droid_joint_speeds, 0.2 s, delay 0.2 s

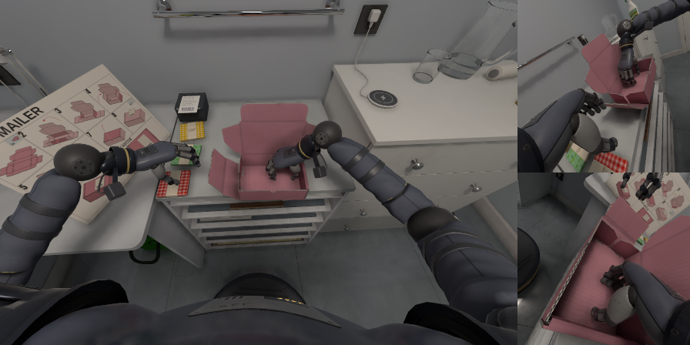R joints 43 28 -51 95 -111 76 140, 496 -59 799, 4 -7 -100, 5 100 -7, 50, tips 15 14 124, 21 79 125, 4 80 125, -13 79 122, -28 82 109. L joints -7 52 7 129 79 -60 -16, 422 231 909, 15 -29 -95, -69 66 -31, 60, tips 15 -9 124, 21 -85 126, 4 -84 125, -12 -85 121, -28 -87 109. Torso joints 654. Base. Camera 121 5 1355, 57 3 -82, 6 -100 0

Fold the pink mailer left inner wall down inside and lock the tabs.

[0.00, 0.00, 0.00, -0.01, 0.00, 0.00, -0.01, 0.50, 0.000, 0.000, 0.000, 0.000, 0.000, 0.000, 0.000, 0.000, 0.000, 0.000, 0.000, 0.000, 0.000, 0.000, 0.000, -0.26, -0.44, -0.11, -0.29, 0.00, 0.53, -0.73, 0.37, 0.000, 0.000, 0.000, 0.000, 0.000, 0.000, 0.000, 0.000, 0.000, 0.000, 0.000, 0.000, 0.000, 0.000, 0.000, 0.000, 0.000, 0.000, 0.00]
